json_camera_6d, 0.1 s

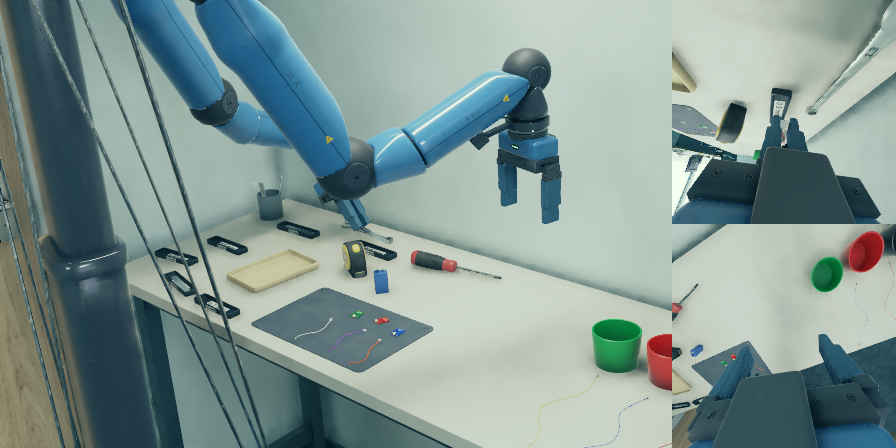R 316 -29 1595, 9 92 37, 48 28 -83, 94. L 52 -3 2145, 49 87 -11, 74 -34 58, 12. Base. Camera 1654, -9 -92 -37
{"right": {"position": [0.316, -0.029, 1.595], "rotation": [0.870, -0.254, 0.422, 0.484, 0.284, -0.828], "gripper": 0.094}, "left": {"position": [0.052, -0.003, 2.145], "rotation": [-0.460, 0.364, 0.810, 0.743, -0.341, 0.576], "gripper": 0.012}, "base": [0.000, 0.000, 0.000]}

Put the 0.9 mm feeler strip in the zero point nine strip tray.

{"right": {"position": [0.316, -0.029, 1.595], "rotation": [0.870, -0.254, 0.421, 0.484, 0.284, -0.828], "gripper": 0.094}, "left": {"position": [0.053, 0.015, 2.141], "rotation": [-0.475, 0.376, 0.796, 0.744, -0.310, 0.591], "gripper": 0.007}, "base": [0.000, 0.000, -0.001]}
